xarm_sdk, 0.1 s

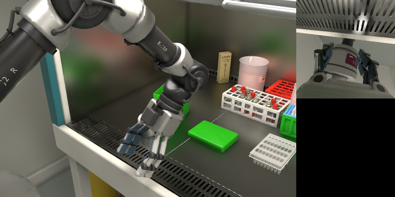R 348 219 62, -53 -21 -82, 50 -86 -11, 82. Camera 374 -407 562, 1 89 -46, 100 -3 -3
arm.set_servo_cartesian([348.2, 219.3, 61.7, -172.6, 34.1, 34.4])
arm.set_gripper_position(580)

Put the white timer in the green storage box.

arm.set_servo_cartesian([359.8, 264.3, 47.8, -170.6, 33.7, 44.9])
